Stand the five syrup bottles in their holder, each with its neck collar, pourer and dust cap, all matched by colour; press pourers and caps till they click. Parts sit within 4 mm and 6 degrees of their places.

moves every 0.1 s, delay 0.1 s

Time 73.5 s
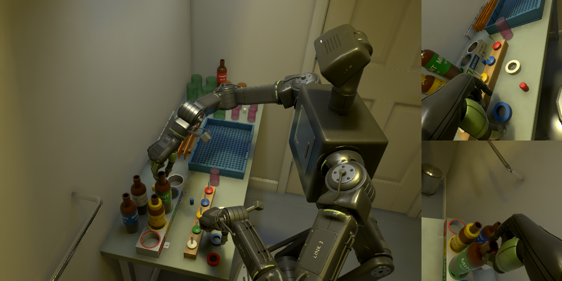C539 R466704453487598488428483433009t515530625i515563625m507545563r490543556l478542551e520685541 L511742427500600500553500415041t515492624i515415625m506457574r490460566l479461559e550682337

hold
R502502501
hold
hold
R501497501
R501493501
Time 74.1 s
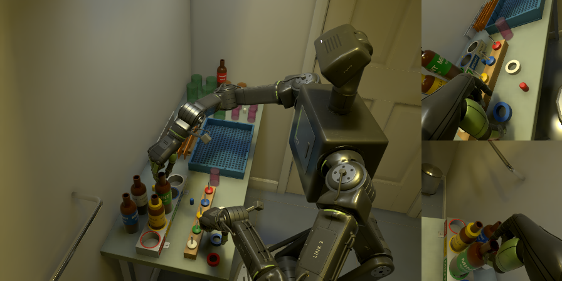C539 R466704453487598488428482433008t515531624i515564625m507545563r490543556l478542551e520685541 L511742427500600500553500415041t515492624i515415625m506457574r490460566l479461559e550682337

R501493500
hold
hold
hold
hold
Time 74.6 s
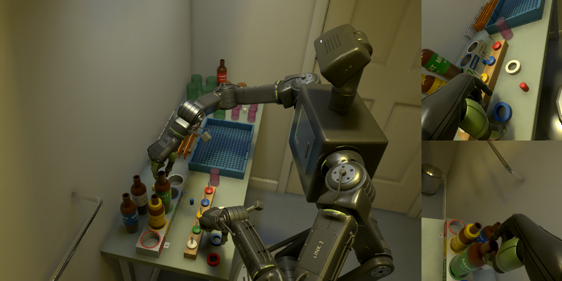C539 R466703453487599488428483433009t515531624i515564625m507545563r490543556l478542551e520684541 L511742427500600500553500415041t515492624i515415625m506457574r490460566l479461559e550682337

hold
R501499502
hold
hold
hold
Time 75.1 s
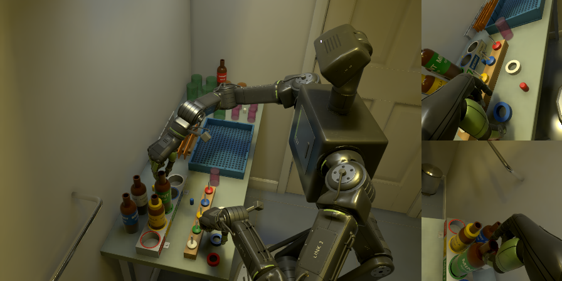C539 R466703454487599488428483433009t515531624i515564625m507545563r490543556l478542551e520684541 L511742427500600500553500415041t515492624i515415625m506457574r490460566l479461559e550682337

R501500500
R500501500501500500500
R501502500
R501501501500500500500
R501501501
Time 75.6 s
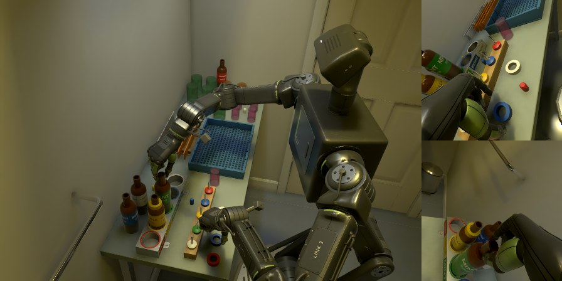C539 R466704453488599489428484433009t515531624i515564625m507545563r490543556l478542551e520684541 L510742427500600500553500415041t515492624i515415625m506457574r490460566l479461559e550682337

R501501501
hold
hold
hold
R501503501
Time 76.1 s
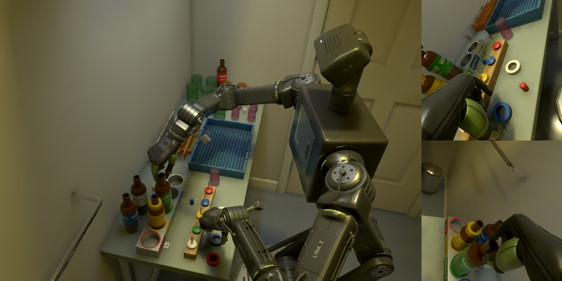C539 R466705453488599489428484433009t515531624i515564625m507545563r490543556l478542551e520685541 L511742427500600500553500415041t515492624i515415625m506457574r490460566l479461559e550682337

R501509501
R500513502
R500514502
R501512501
R501508501
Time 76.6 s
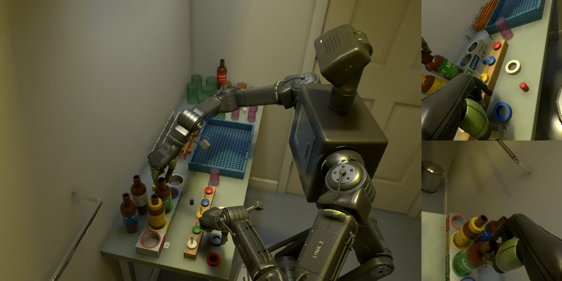C539 R466712454488599489428483433009t515531624i515564625m507545563r490543556l478542551e522688541 L510742427500600500553500415041t515492624i515415625m506457574r490460566l479461559e550682337

hold
hold
Rt501513496i502488496
R501498501t501504499i501496499
Rt500499500i500501500
R501496500t500497500i500503500
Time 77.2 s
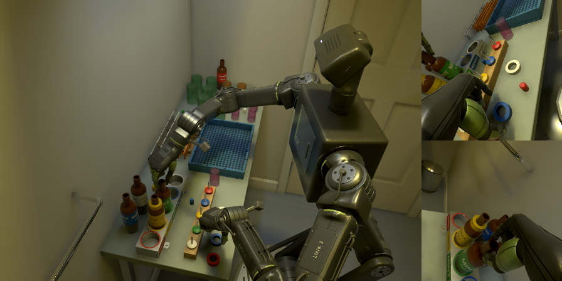C539 R466713454488599489428484433010t515530625i515565625m507545563r490543556l478542551e522688542 L511742427500600500553500415041t515492624i515415625m506457574r490460566l479461559e550682337

R501487500t500495500i500505500e497498497
R501476500t500487499i500512500m500499505r500498504l500499501
R497472499500501499500t500489500i500508500m500498507r500499504l501498505
R490471496501503499500t500493500m500498507r500498507l500499504
R476474489503508497500t500499500m500500506l500499503
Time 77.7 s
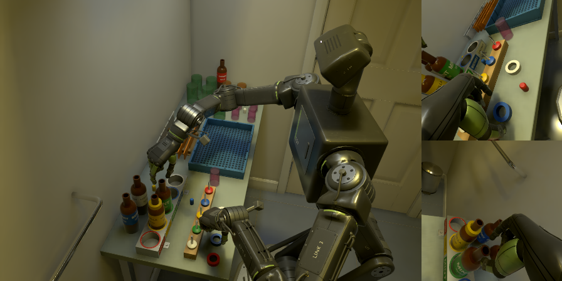C539 R465705454488599489427484433026t515519624i515575625m507543567r490541559l478540553e520685540 L511742427500600500553500415041t515492624i515415625m506457574r490460566l479461559e550683337

R465478483504514495500r500500503l500500502
R462489479504517495500m499501503r500500502
R465501478503517496500r500500502l500500502
R470511480503517497500r500500502e491483457
R475516483503516497500r500500502l500500502e495485460
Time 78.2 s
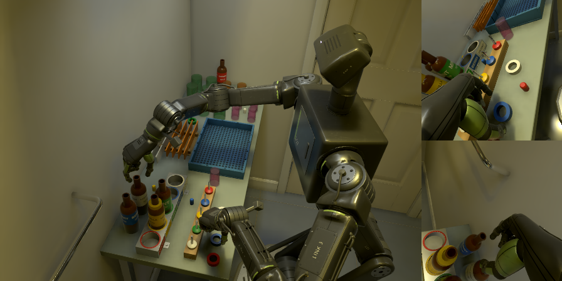C539 R447697444495600497412494452027t515518624i515576625m506543574r490540564l478540557e510673520 L510742427500600500553500415041t515492624i515415625m506457574r490460566l479461559e550683337

R482514488502512498500e498492466
R490511493501508498500l501500501
R496506498l501499501
hold
hold
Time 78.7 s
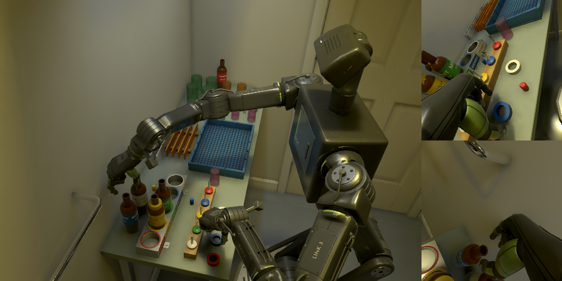C539 R438704438501600501405501470027t515518624i515576625m506543574r490540566l479539560e509669505 L510742427500600500553500415041t515492624i515415625m506457574r490460566l479461559e550682337

hold
R501505501499500501500t500505500i500496500
R501512501
R501516501i500496500
R501518502t500504500i500496500
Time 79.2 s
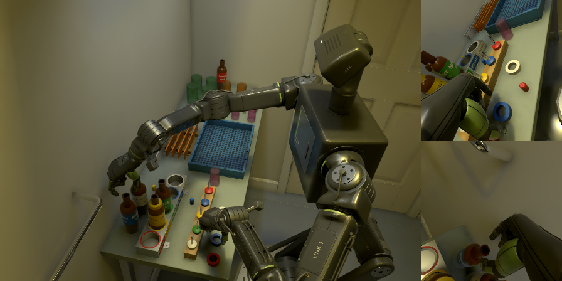C539 R438708438500600500405499470021t515522624i515573625m506543574r490540566l479539560e509671506 L511742427500600500553500415041t515492624i515415625m506457574r490460566l479461559e550682337

R501516501t500504500i500496500
R501510501t500504500i499496500
R501504501t500504500i499496500
Rt500504500i500496500
Rt500504500i500495500
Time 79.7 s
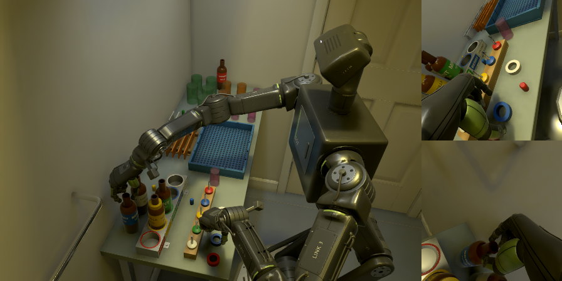C539 R438714438500600500405500470014t515527624i515568625m506543574r490540566l479539560e510674506 L511742427500600500553500415041t515492624i515415625m506457574r490460566l479461559e550682337

Rt500504500i500495500
Rt500499500i500495500
Rt501506498i501495498r500500499l500500499
Rt501513496i502489496m500500497r500500497l500500498
Rt501519494i502485494l501500497
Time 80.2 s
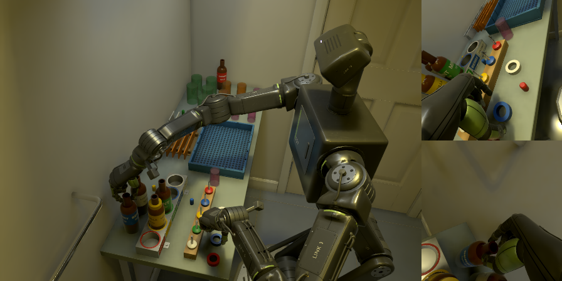C539 R438714438500600500405500470010t515528624i515564625m506543574r490540566l479539559e510674506 L511742427500600500553500415041t515492624i515415625m506457574r490460566l479461559e550682337

R502497501i502485495m500500497r500500497
R502485501m500500497r500500497l501501497
R501471501t501511497i501490497m500500497r500500497
R501458501t502513497i502489497m500500497r500500497l500500498
R502451501t501511497i501490497m500500497r500500497l500500498e497477496
